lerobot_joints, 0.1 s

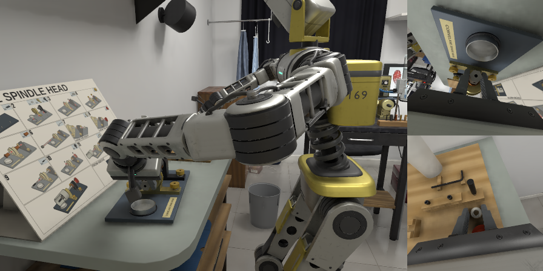R joints 58 87 -85 102 -135 26 50, 479 -475 886, 70 -6 -71, -9 -100 0, 28. L joints 72 63 -84 93 -59 61 109, 453 218 922, 2 -66 -75, 100 5 -1, 25. Torso joints 425. Base. Camera 216 874 1229, 13 -96 -26, -99 -13 -2
{"right_j1.pos": 58.4, "right_j2.pos": 87.1, "right_j3.pos": -85.3, "right_j4.pos": 102.3, "right_j5.pos": -134.6, "right_j6.pos": 26.1, "right_j7.pos": 49.8, "right_grip.pos": 26, "left_j1.pos": 71.7, "left_j2.pos": 63.5, "left_j3.pos": -84.2, "left_j4.pos": 93.2, "left_j5.pos": -59.5, "left_j6.pos": 61.5, "left_j7.pos": 109.3, "left_grip.pos": 23, "t1.pos": 424.6, "forward.pos": 0.0, "left.pos": 0.0, "turn_left.pos": 0.0}

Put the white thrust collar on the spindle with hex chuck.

{"right_j1.pos": 58.4, "right_j2.pos": 87.1, "right_j3.pos": -85.3, "right_j4.pos": 102.2, "right_j5.pos": -134.3, "right_j6.pos": 26.0, "right_j7.pos": 49.6, "right_grip.pos": 0, "left_j1.pos": 71.6, "left_j2.pos": 63.2, "left_j3.pos": -84.2, "left_j4.pos": 93.4, "left_j5.pos": -59.2, "left_j6.pos": 61.1, "left_j7.pos": 109.4, "left_grip.pos": 1, "t1.pos": 424.6, "forward.pos": 0.0, "left.pos": 0.1, "turn_left.pos": 0.0}
